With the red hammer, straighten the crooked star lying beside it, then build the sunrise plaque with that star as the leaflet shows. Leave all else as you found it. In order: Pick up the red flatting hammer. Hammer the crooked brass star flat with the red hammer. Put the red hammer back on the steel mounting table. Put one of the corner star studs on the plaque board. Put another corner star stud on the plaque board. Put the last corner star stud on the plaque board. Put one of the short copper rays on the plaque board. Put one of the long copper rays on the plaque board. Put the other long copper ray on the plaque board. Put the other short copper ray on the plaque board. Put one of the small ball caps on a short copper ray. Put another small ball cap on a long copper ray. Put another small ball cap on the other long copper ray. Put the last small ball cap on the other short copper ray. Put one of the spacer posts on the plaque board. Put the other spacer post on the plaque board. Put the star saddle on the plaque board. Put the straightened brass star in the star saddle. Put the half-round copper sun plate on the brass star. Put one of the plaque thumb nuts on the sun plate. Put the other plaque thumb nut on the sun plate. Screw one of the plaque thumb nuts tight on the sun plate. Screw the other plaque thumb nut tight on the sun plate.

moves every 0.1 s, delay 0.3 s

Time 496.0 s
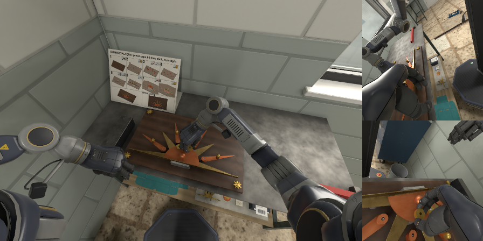C553 R505654326497600499413497450016t515530624i524562626m506560625r490543556l478542550e573616283 L444624286504600499400504500032t515477624i524430626m506429625r490460566l478461560e370540239 E500553

hold
hold
R501502499
R501504499
R501505498
R501505498
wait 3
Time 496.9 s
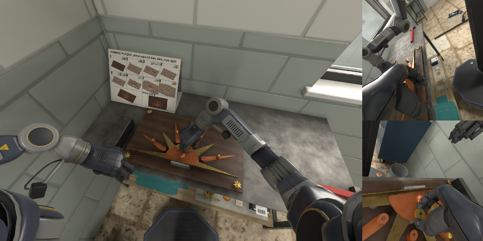C553 R505656325497600499413497450016t515530624i524562626m506560625r490543556l478542550e573616282 L444624286504600499400504500032t515477624i524430626m506429625r490460566l478461560e370540239 E500553

R502500498499524500500
R503501497498548500500
R503500497499557500500 L502499498
R502500497500557500500t506519494i497487495m500491496
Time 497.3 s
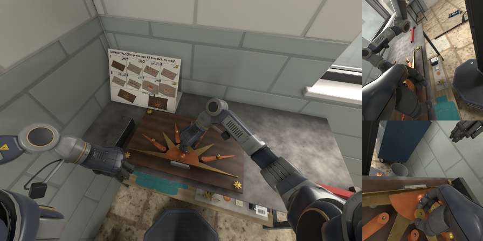C553 R505656325497600499411497454016t515530624i524562626m506560625r490543556l478542550e573619278 L444624286504600499400504500032t515477624i524430626m506429625r490460566l478461560e370540238 E500553

R501501497500558500500
R501500497500558500500
R501500497500556499500
R501500497500553499500t505516495i499488496m499492496
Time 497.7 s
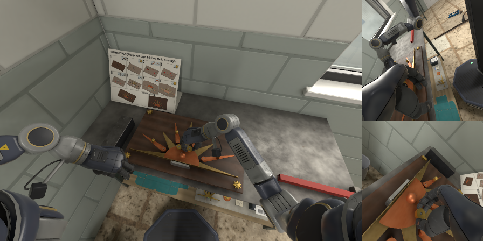C553 R505656325496600501407496536016t513531624i523563626m506562625r490543556l478542550e563632250 L445624286504600499400504500032t515477624i524430626m506429625r490460566l478461560e370540239 E500553

R500499497501535500500t502507499i499495499m500497499
R500499498501514500500t499499500i499500500m500501500e491499492
Rt499498500i499502500m500502500
R501500498t500497500i500503500m500503500
